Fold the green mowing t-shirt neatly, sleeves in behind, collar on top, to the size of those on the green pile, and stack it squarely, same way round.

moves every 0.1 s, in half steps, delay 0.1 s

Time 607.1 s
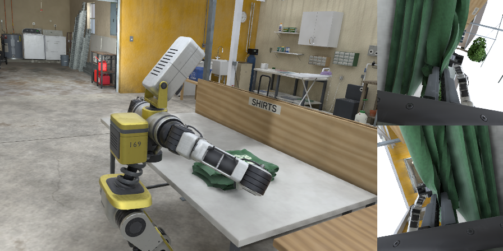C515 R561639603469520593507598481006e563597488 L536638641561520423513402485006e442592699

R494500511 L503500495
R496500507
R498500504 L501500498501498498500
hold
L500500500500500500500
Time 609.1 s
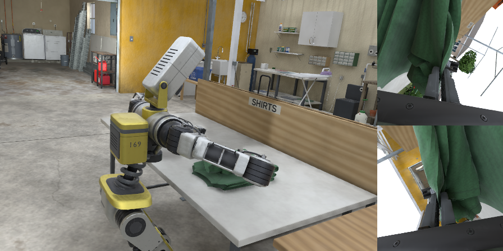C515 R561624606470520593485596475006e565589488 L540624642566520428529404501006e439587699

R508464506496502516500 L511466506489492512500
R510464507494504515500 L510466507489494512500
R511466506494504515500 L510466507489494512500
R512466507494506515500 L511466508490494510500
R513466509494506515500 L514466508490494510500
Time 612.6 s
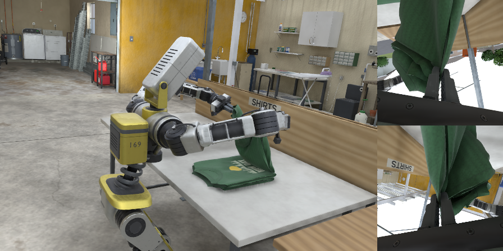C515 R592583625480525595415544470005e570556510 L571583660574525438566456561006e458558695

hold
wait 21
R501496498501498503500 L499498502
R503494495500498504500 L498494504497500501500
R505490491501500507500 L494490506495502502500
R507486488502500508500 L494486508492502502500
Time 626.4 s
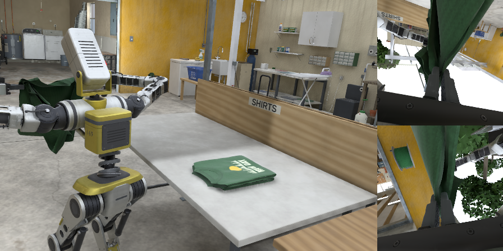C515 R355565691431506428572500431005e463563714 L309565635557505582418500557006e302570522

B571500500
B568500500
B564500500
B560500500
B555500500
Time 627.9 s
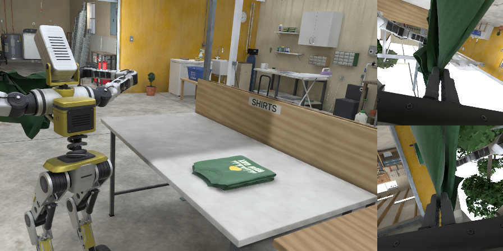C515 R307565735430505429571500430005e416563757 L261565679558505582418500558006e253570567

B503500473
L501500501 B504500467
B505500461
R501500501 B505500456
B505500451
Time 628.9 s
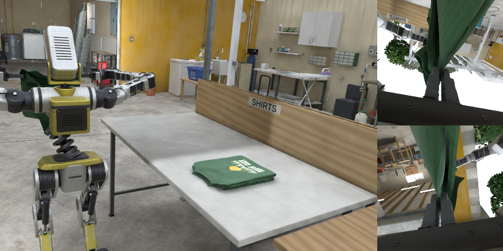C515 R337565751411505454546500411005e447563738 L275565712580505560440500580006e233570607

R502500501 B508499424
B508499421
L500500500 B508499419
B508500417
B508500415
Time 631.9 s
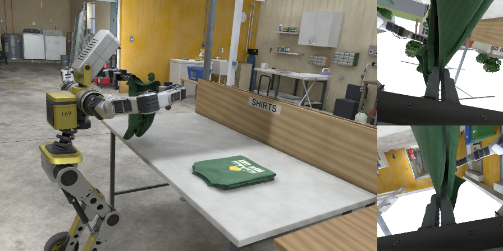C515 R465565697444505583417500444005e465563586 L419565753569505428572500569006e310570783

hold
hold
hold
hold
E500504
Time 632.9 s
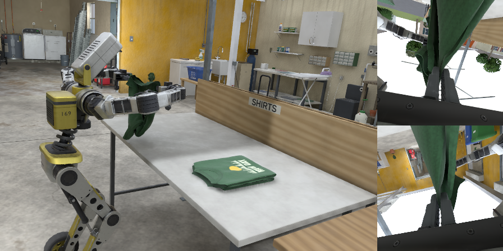C515 R464565697444505583417500444005e465563586 L419565753569505428572500569006e310570783

hold
hold
hold
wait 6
R500494500e500494500 L500494500e500494500
R500482500e500482500 L500482500e500482500
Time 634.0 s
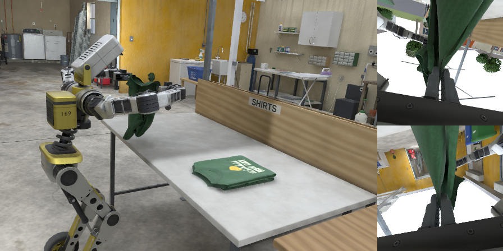C515 R464565697444505583417500444005e465563586 L419565753569505428572500569006e310570783

R500468500e500468500 L500468500e500468500
R500456500e500458500 L500456500e500458500
R500446500e500454500 L500446500e500454500
R500446500e500454500 L500446500e500454500
R500452500e500454500 L500452500e500454500
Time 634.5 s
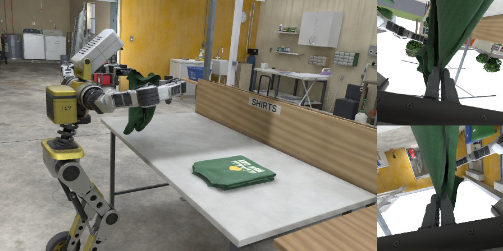C515 R464556697444505583417500444005e465555586 L419556753569505428572500569006e310562783

R500456500e500454500 L500456500e500454500
R500456500e500454500 L498454499e500454500
R498454499e500454500 L498454499e500454500
R498454499e500454500 L500454500e500454500
R500452500e500454500 L500454500e500454500
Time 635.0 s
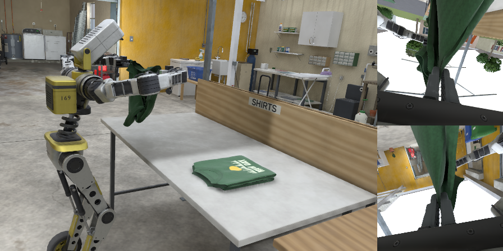C515 R464543697444505583417500444005e465542586 L419543753569505428573500569006e310549783

R500454500e500456500 L500454500e500454500
R500460500e500458500 L500458500e500456500
R500470500e500460500 L500468500e500462500
R501482498e500474500 L500482500e500474500
R500494500
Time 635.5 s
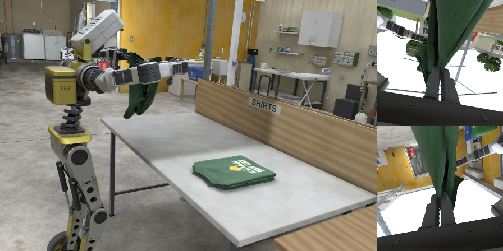C515 R464532697444505583417500444005e465531586 L419532753569505428573500569006e310538783

hold
hold
hold
hold
R501496498 L500498500
R501494498 L502494501
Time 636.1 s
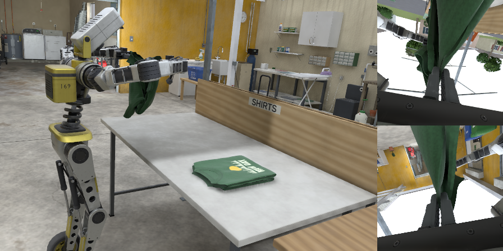C515 R464532697444505583417500444005e465530586 L419531753569505428572500569006e310537783

R501488498500502500500 L503488500500502500500
R500482497 L504482501
R501476496500504500500 L504476501500502500500
R502472494498504499500 L506472499502502501500
R502468494498504499500 L507468500502504501500
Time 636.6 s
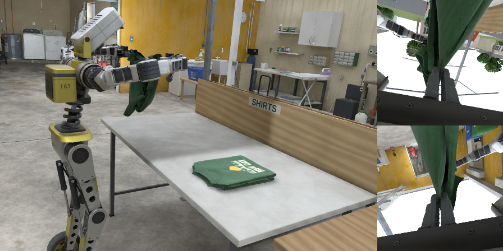C515 R464528696445506583416500445005e464529585 L420528753568505427573500568006e312535783

R502466494500504500500 L509464501
R502464494500504500500 L509462501500504500500
R502460494498504499500 L508462499
R502460494498506499500 L510462500502502501500
R502460494 L509460501502504501500
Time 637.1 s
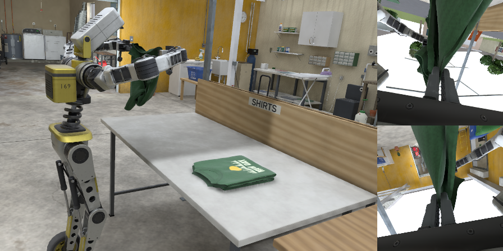C515 R465519695448507585414500448005e462527584 L422519753566507425575500566006e316530784

R500460493500504500500 L510460500
R502462494498504499500 L510460500500504500500
R502462494498506499500 L509460501500504500500
R500460493498506499500 L509462501502504501500
R502462494 L510464500
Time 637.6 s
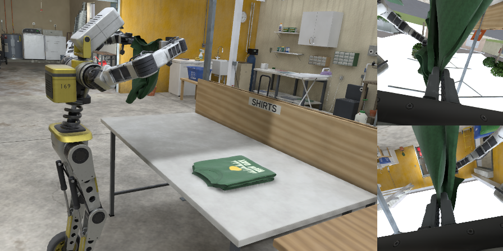C515 R465509693452509587412500452005e461524583 L425508754563508423578500563006e322524783

R502464494500504500500 L510464500500502500500
R502466494500504500500 L509466501500502500500
R502468494500504500500 L506470502500504500500e517474493
R501476496500504500500 L504476501e515478493
R500482497 L506480499502502501500e512486497
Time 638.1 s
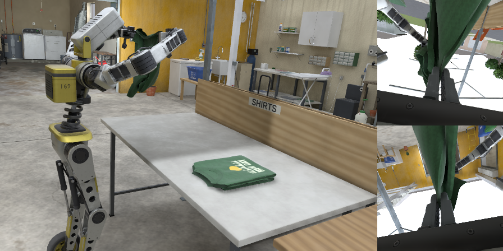C515 R466499691456509589410500456005e459521583 L427500754561509421579500561006e327518782

R501488498498502499500e503502502 L504486501
R501490498 L502492501
hold
L500498500
hold
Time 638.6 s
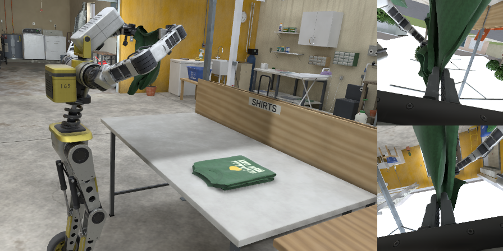C515 R466496691457510590410500457005e460521583 L428496754560510421580500560006e329516782

hold
hold
R500502500 L498502499
R500510500e500512500 L498510499e500510500
R500524500e500526500 L500524500e500524500
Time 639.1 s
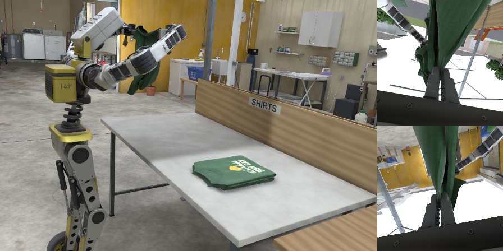C515 R466496691457510590410500457005e460521583 L428496754560510421580500560006e329516782

R500536500e500540500 L502536501e501536498
R500548500e501548498 L500546500e500544500
R500558500e501552496 L500556500e498550503
R500548500e500546497 L500548500e499546502
R501542498e498544499 L499544502e500544500
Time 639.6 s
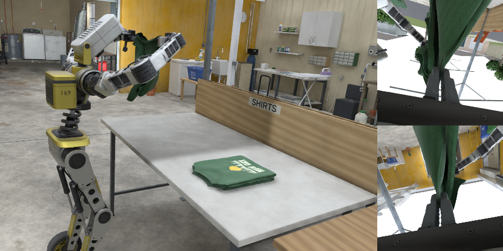C515 R466507691457510590410500457005e460531583 L428507754560510421580500560006e329526782

R500544500e500544500 L498544499e500544500
R500544500e500544500 L500544500e500544500
R500544500e500544500 L500542500e502544501
R501540498e500542500 L500540500e503542500
R500540500e500542500 L500540500e500542500
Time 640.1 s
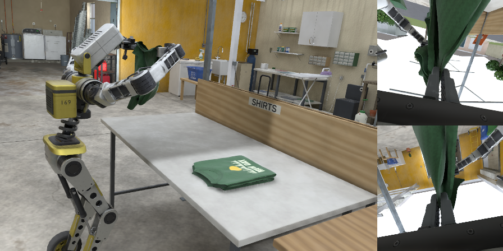C515 R466519691457510590410500457005e460543583 L428519754560510421580500560006e328537782

R500540500e500540500 L500540500e500540500
R500540500e500540500 L499538502e500540500
R500530500e499536502 L499532502e501536498
R498518499e498526503 L500518500e504526498
hold
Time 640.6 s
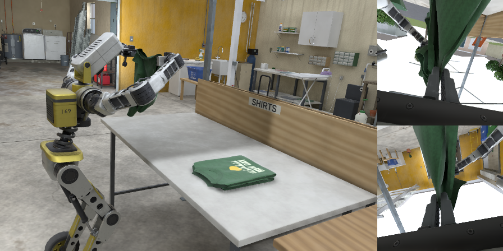C515 R466529691457510590410500457005e460553583 L428529754560510421580500560006e329548782

hold
R500500500 L498500499
hold
hold
hold
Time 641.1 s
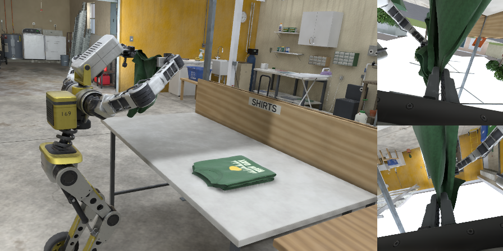C515 R466530691457510590410500457005e460555583 L428530754560510421580500560006e329549782

R504500501 L504502501
R510502503500502500500 L509502501
R518502503 L518502503500498500500
R526502504500504500500 L525502506
R534504507500504500500 L534504507500496500500
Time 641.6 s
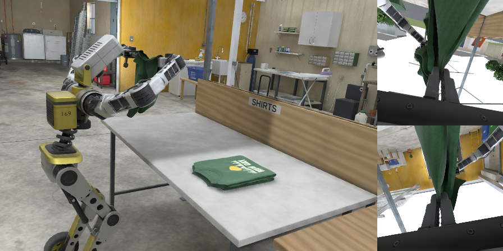C515 R469530691458510590409500458005e460554584 L430530754561510421579500561006e330549782

R542506510500506500500 L541506508500494500500
R547508509502506501500 L549508511498494499500
R552510510500506500500 L552510510498494499500
R556514511500508500500 L555514512500492500500
R556516511500508500500 L556514511501492498500
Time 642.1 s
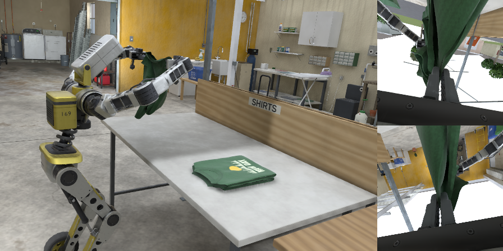C515 R481532694462510592407500462005e462554588 L443532757564510424576500565006e339548782

R556518511500508500500 L556516511501494498500
R556520511500508500500 L556518511500492500500
R553520511500508500500 L553520511500492500500
R552520510500508500500e509496521 L552520510500492500500e539498494
R553522511501510498500 L553522509500492500500
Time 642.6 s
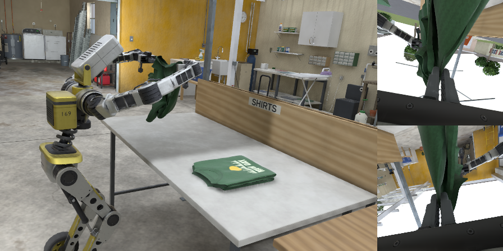C515 R495537697469510594405500469005e466554594 L457537760569510428572500569006e350548781

R555524510501512498500 L555524510501490498500
R556528511500512497500 L557528509504488498500
R558530512499512494500 L559530510504486498500
R558534512499512494500 L559532510504486498500
R555536510501514496500 L555536510504488498500
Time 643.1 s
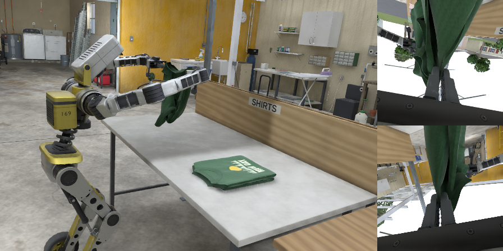C515 R510545700479511597402503478005e469555599 L472544762576511436565497576006e361550779

R547538509501514496500 L547538509504488498500
R540540506499512494500 L539540508504488498500
R525540503499510494500 L524540505504490498500
R512542501499506494500 L510542500507494497500
R498542496497500493500 L497542498508500496500
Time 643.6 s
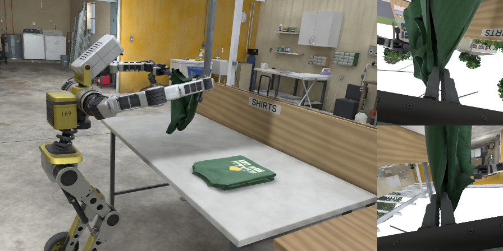C515 R520555702489512599401507488005e471559602 L483555764582512444557493582006e368554778

R489544492497494490500 L487544493508504496500
R481546489499492492500 L481546492508508499500
R476548485499492492500 L476548485508508499500
R473548483497492490500e493514475 L473550483510508497500
R468550482497492490500e491512474 L468550482510508497500e476512512
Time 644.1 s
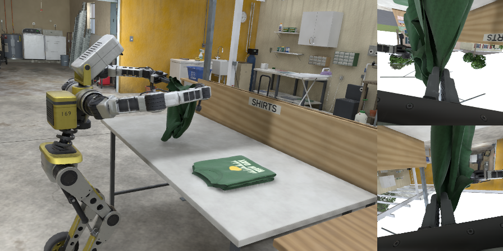C515 R516567699485514598403515483005e471564598 L479567761579514441561485578006e364559782

R465550480497492490500 L466550483510508497500
R466552478499490492500 L465550480510508497500
R466552478497490490500 L465552480508510499500
R467550481497492490500 L465550480508510499500
R467548481498492489500 L467548481510510497500
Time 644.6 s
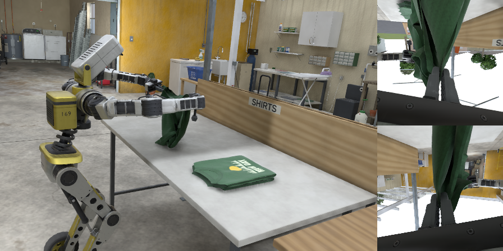C515 R507581694479518596406523475005e469568590 L470581757575517436566477572006e357564785

R470548481499490487500 L468546482511508495500
R470546481499490487500 L470546481512510494500
R468546482499490487500 L470546481515512493500
R468544482501488486500 L470546481513512492500
R470546481501488486500 L470546483513510492500
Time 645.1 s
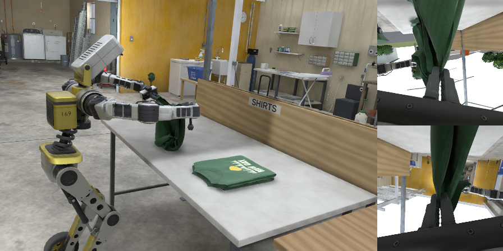C515 R499593689473521594412533467005e466573584 L461593751570521432571466562006e352569788

R470544481501488486500 L468546482513512492500
R468544482502488484500 L468544482513512492500
R470544481502488484500 L468544482512512494500
R468544479501488486500 L467544481513512492500
R468544479499488484500 L466544478513512492500
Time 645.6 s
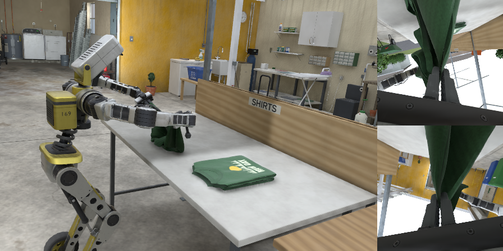C515 R491605684466524591421545458005e464577581 L453605747564524428574455550006e348575789

R467544481499488484500 L467544481513510492500
R465542480501490486500 L467542481515510493500
R465542480502490484500 L467542481515512493500
R466542478501488481500 L467542481516512492500
R468542479501486478500 L465542480517514487500
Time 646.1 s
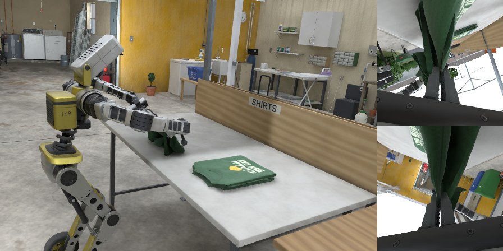C515 R482617679461529587433557452005e461580576 L444617741559530425574444536006e344579790

R465542480502486477500 L465542480519514487500e487506501
R465542480502486477500 L465542480519514487500
R466542478502486477500 L466542478519514487500
R465540480502486477500 L464542479519514487500
R464540479504486478500 L464540479519514487500
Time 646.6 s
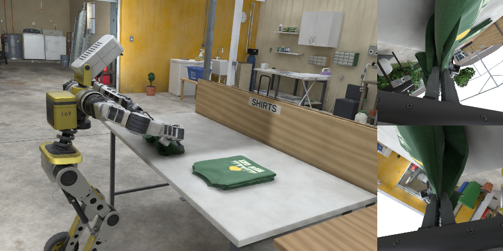C515 R473628673457536583453570445005e457582573 L435628736553536423570430516006e340582790

R464538479505486476500 L464538479519514487500
R463536476503486475500 L464536479521514485500
R462534478502486477500 L462534478521514485500
R462532478503486475500 L460532476520516485500
R460530476505484472500 L460530476522516484500
